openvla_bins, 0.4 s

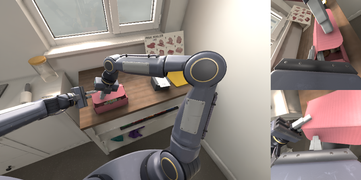R -183 37 566, -43 66 61, 85 6 53, 0. L -238 19 620, 61 -21 77, 19 97 12, 7. Base. Head -18 47. Camera 1357, 0 -68 -73

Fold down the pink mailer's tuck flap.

126 141 150 128 128 128 0 129 138 129 158 120 134 0 128 128 128 128 128
